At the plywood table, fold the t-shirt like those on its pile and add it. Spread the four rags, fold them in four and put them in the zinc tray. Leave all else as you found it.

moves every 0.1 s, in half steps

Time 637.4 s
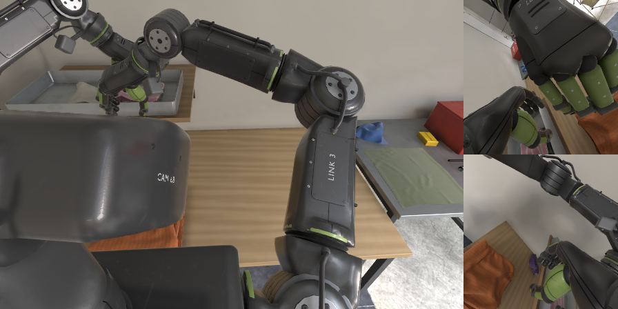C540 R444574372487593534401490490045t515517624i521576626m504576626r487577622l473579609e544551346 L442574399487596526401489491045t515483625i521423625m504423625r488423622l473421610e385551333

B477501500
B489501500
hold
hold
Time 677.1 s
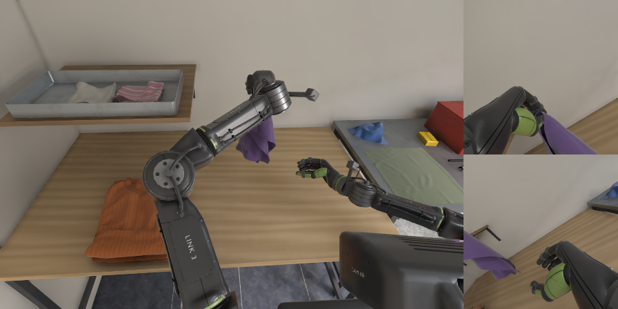C540 R567657418409528530531500595033t515523624i521570625m504572625r487572622l473574609e666643336 L529592429497581558506559419000t515451620i520443625m504445624r487448622l472446610e474587333

R458508529503502511500t500504500i500498500m500498500
R459508528503502508500t500501500m500498500l500498500e454550521
R458508527503500508500t500504500i500498500m500499500e451554518
R458510527503500508500t500499500i500499500r500499500e449554516
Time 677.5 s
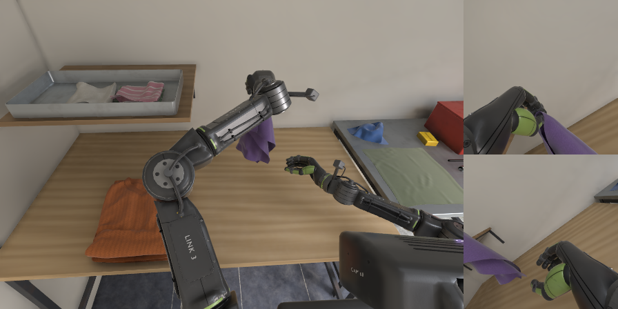C540 R558659425407521530531500595029t515526624i521569625m504570625r487571622l473572609e657653341 L529592429497581558506559419000t515451620i520443625m504445624r487448622l472446610e474587332

R466506523502502507500t500499500m500499500
R477504514502502504500i500501500
R489500506
R497500500501500501500
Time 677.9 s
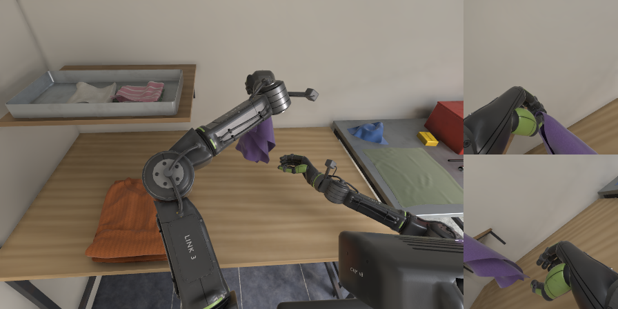C540 R554660428407518531532500595031t515524624i521570625m504569625r487570622l473572609e650658343 L529592429497581558506559419000t515451620i520443625m504445624r487448622l472446610e474587332

hold
hold
hold
hold
hold
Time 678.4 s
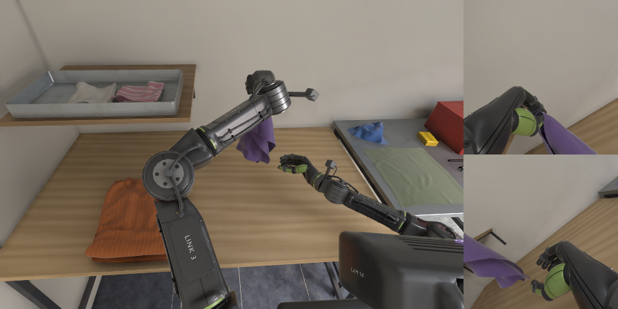C540 R554660428407518531531500595031t515524624i521570625m504569625r487570622l473572609e650659343 L529592429497581558506559419000t515451620i520443625m504445624r487448622l472446610e474587332

R498488496501504501500 L500490497
R498480493501508501500t500499500m500501500r500501500l500501500 L500480497
R497472489504512501500 L500470497e511486494
R495466485507516501500t500499500i500501500m500501500 L500464497
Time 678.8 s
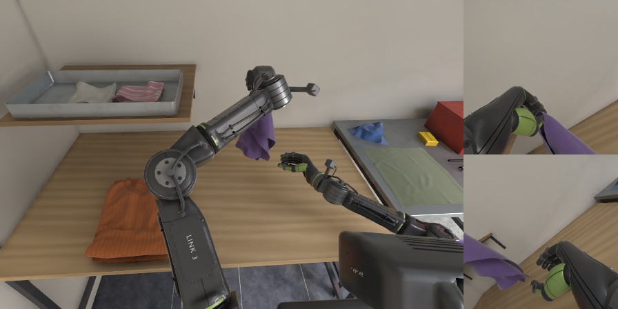C540 R553656426409516538538498593032t515523624i521570625m504570625r487571622l473573609e650660343 L529588429497581558506559419000t515451620i520443625m504445624r487448622l472446610e475585332

R493462483509518502500m500501500r500501500 L498458496
R494460486507518504500t500499500i500501500m500501500l500501500 L500460497
R491462489507518504500i500501500 L500460497
R491462492510518504500t500499500i500501500m500501500r500501500l500501500 L500462497
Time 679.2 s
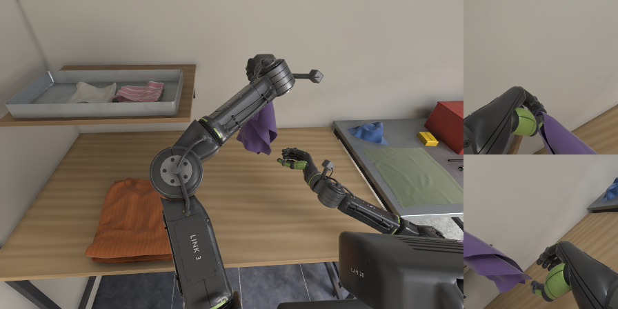C540 R552648424414512550550494586034t515523624i521571625m504571625r487572622l473574609e645664343 L529579429497581558505558419000t515451620i520443625m504445624r487448622l472446610e479582331

R490462491511518502500 L500462497
R488462492511518502500t500499500i500501500l500501500 L500464497
R484462494511518502500 L500464497
R484466494511516502500 L500468497501500501500
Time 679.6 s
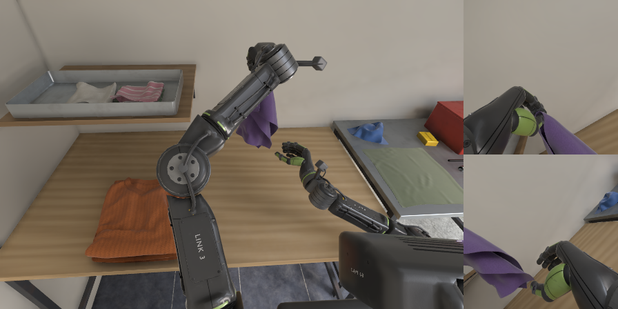C540 R549640424422506562561488578035t515522624i521572625m504572625r487572622l473574609e638667345 L529572429497581558505558419000t515451620i520443625m504445624r487448622l472446610e482580331

R486472495511512502500 L498476496
R490478496509508502500 L500482497
R494488498504504501500 L500488497
hold
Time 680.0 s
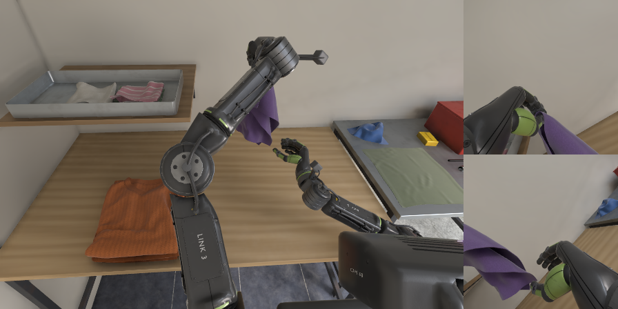C540 R548636424425502566565485574035t515522624i521572625m504572625r487572622l473574609e632668346 L529569429496581559505559419000t515451620i520443625m504445624r487448622l472446610e484579331

hold
hold
hold
hold
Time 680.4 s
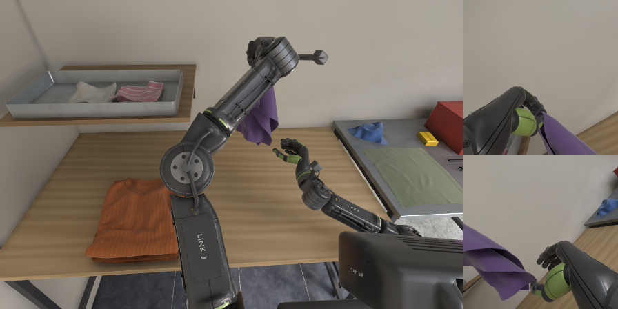C540 R548636424425502566565485574035t515522624i521572625m504572625r487572622l473574609e632668346 L529569429496581559505559419000t515451620i520443625m504445624r487448622l472446610e484579331

L503498497
hold
hold
hold
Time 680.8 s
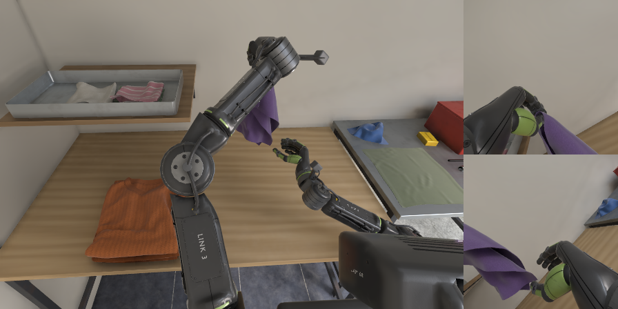C540 R548636424425502566565485574035t515522624i521572625m504572625r487572622l473574609e632668346 L529569429496581559505559419000t515451620i520443625m504445624r487448622l472446610e484579331

R500496497
hold
hold
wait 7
R496498502
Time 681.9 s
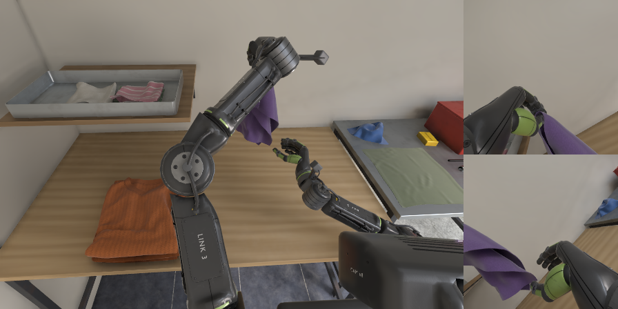C540 R548636424425502566565485574035t515522624i521572625m504572625r487572622l473574609e632668346 L529569429496581559505559419000t515451620i520443625m504445624r487448622l472446610e484579331

R492500506
R486500509
R484498512
R482498514e473506503
